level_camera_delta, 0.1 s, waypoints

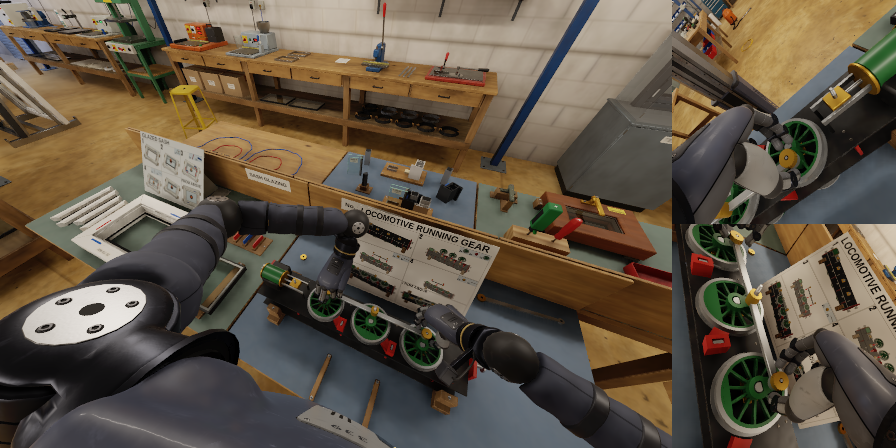R 233 612 177, 1 100 0, -37 1 93, 32, tips 15 23 124, 24 71 125, 6 70 125, -10 40 66, -21 38 59. L -21 612 298, -1 100 0, 52 0 85, 32, tips 15 -23 124, 24 -70 125, 6 -70 125, -10 -40 66, -21 -39 59. Base. Camera 771, 0 74 67, 100 0 0

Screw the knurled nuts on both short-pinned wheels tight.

R499500501500421501499t500500500i500500500m500501500r500500499l500501501 L500501500500493499499t499500499i499500500m501500500r500500500l501500499 B500500500
